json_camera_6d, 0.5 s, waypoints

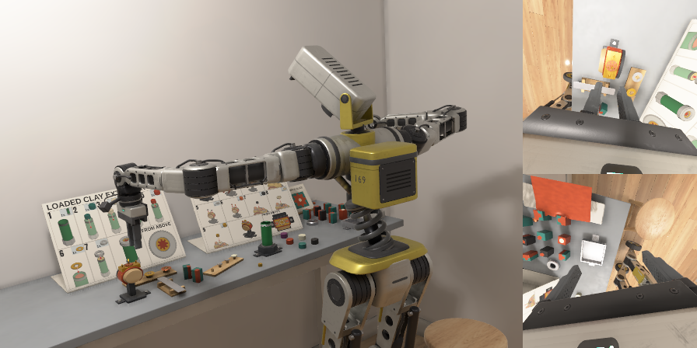R 441 10 2037, 8 98 20, 89 3 -46, 110. L -373 205 1552, 7 98 20, -58 -13 80, 28. Base. Camera 645, -8 -98 -20
{"right": {"position": [0.441, 0.010, 2.037], "rotation": [0.455, -0.215, 0.864, 0.887, 0.027, -0.460], "gripper": 0.110}, "left": {"position": [-0.373, 0.205, 1.552], "rotation": [-0.809, 0.173, -0.562, -0.584, -0.126, 0.802], "gripper": 0.028}, "base": [0.000, 0.000, 0.000]}

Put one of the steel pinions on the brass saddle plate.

{"right": {"position": [0.441, 0.010, 2.037], "rotation": [0.455, -0.215, 0.864, 0.887, 0.027, -0.460], "gripper": 0.110}, "left": {"position": [-0.223, 0.171, 1.664], "rotation": [-0.853, 0.171, -0.494, -0.516, -0.134, 0.846], "gripper": 0.028}, "base": [0.000, 0.000, 0.000]}
